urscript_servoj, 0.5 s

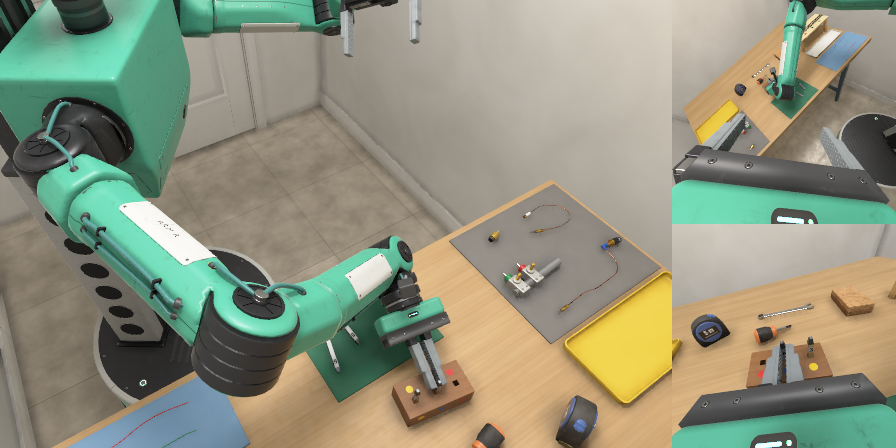R joints 94 44 -126 102 -146 104 134, 629 -438 63, 37 -85 -37, -92 -40 1, 7. L joints 76 23 -38 104 -83 90 -39, 536 2 401, 3 -76 -65, -88 29 -39, 110. Torso joints 574. Camera 483 -776 842, -2 65 -76, 100 2 -1
servoj([1.6447, 0.7640, -2.1948, 1.7825, -2.5448, 1.8200, 2.3431]) # right
rq_move(239) # right
servoj([1.3350, 0.3954, -0.6563, 1.8186, -1.4488, 1.5624, -0.6878]) # left
rq_move(0) # left
set_torso([0.574])

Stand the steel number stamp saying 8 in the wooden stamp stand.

servoj([1.6470, 0.7636, -2.1900, 1.7887, -2.5344, 1.8239, 2.3377]) # right
rq_move(204) # right
